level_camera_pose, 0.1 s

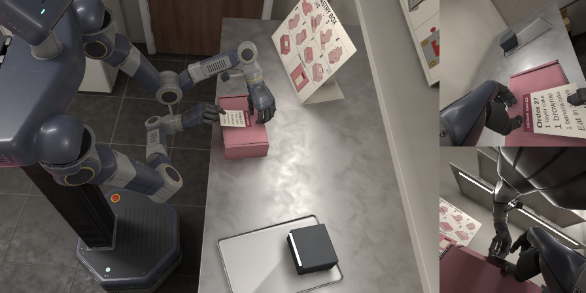R 26 1018 813, 94 32 9, 33 -94 -5, 12, tips 16 27 124, 16 63 125, 6 44 68, -10 41 62, -21 40 57. L 153 1036 824, 0 100 1, -51 -1 86, 27, tips 17 -26 124, 21 -67 125, 4 -68 124, -12 -72 121, -28 -74 109. Base. Camera 1130, 2 83 56, 100 -2 0
R506755453594532509533406495012t500500500i500500500m500500500r500500500l500500500 L538759456500600501449499586027t500500500i500500500m500500500r500500500l500500500 B500500500

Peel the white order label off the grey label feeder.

R502758452592537509538407497010t499500499i500499500m500498503r500500502l500500502 L538761456499600501449499586034t498504500i500495501m499496501l500501500
